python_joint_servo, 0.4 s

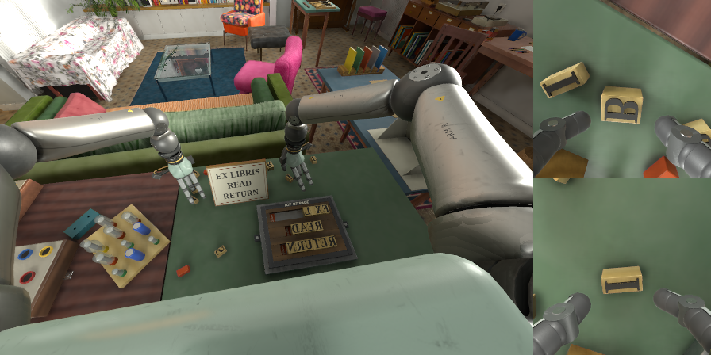R joints 96 24 -124 82 -61 10 -62, 581 -184 56, -2 -1 -100, -86 -51 2, 48, tips 0 -34 145, 23 102 129, 0 32 147, -23 103 129. L joints 92 32 -117 78 -66 9 -19, 592 246 56, -3 -1 -100, 91 41 -3, 49, tips 0 35 145, 23 -103 129, 0 -32 147, -23 -102 129. Torso joints 788. Base. Head -9 54. Camera 129 -11 684, 57 -9 -81, -15 -99 0
right.servo_j([1.682, 0.417, -2.160, 1.434, -1.062, 0.177, -1.074])
right.gripper.move(0.048)
right.move_thumb(0.000, -0.034, 0.145)
right.move_index(0.023, 0.102, 0.129)
right.move_middle(0.000, 0.032, 0.147)
right.move_ring(-0.023, 0.103, 0.129)
left.servo_j([1.612, 0.557, -2.041, 1.357, -1.149, 0.151, -0.332])
left.gripper.move(0.049)
left.move_thumb(0.000, 0.035, 0.145)
left.move_index(0.023, -0.103, 0.129)
left.move_middle(0.000, -0.032, 0.147)
left.move_ring(-0.023, -0.102, 0.129)
torso.move(0.788)
base.move(0.000, 0.000, 0.000)
head.move(-0.151, 0.948)

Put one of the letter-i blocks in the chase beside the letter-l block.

right.servo_j([1.682, 0.418, -2.160, 1.435, -1.062, 0.177, -1.075])
right.move_thumb(0.000, -0.033, 0.145)
right.move_index(0.023, 0.103, 0.130)
right.move_ring(-0.023, 0.103, 0.130)
left.servo_j([1.609, 0.556, -2.040, 1.359, -1.146, 0.146, -0.328])
left.move_thumb(0.000, 0.033, 0.145)
left.move_ring(-0.023, -0.103, 0.130)
